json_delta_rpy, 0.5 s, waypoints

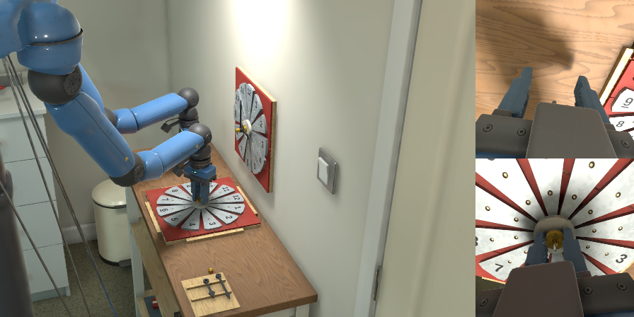R 487 86 48, 0 0 -100, 57 -82 0, 24. L 526 347 62, 0 0 -100, 0 -100 0, 59. Base. Camera 23 -1550 1106, 30 83 -47, 94 -33 1

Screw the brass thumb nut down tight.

{"right": {"position": {"x": 1.1, "y": 0.5, "z": 1.0}, "rotation": {"roll": 0.2, "pitch": -0.2, "yaw": -67.7}, "grip": 0.15}, "left": {"position": {"x": 0.2, "y": 0.3, "z": 0.0}}, "base": {"forward": -0.2, "left": 0.7, "turn_left": 0.0}}
